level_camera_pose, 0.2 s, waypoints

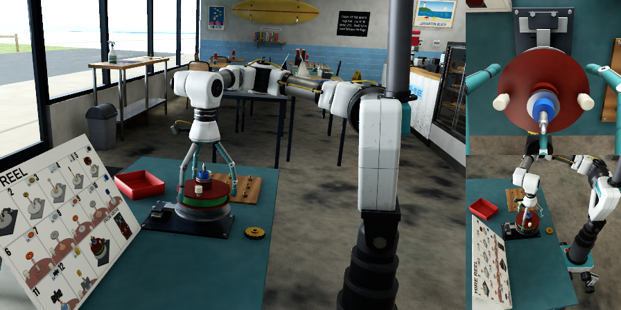R -63 431 1052, 0 100 0, 63 0 78, 160, tips 0 -87 199, 75 43 200, -75 43 200. Base. Camera 540, 1 29 96, 100 -5 0
R484608513500600500563500578160t500500500i500500500m500500500 B500500500

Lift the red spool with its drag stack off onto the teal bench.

R484610513500600500563500578160
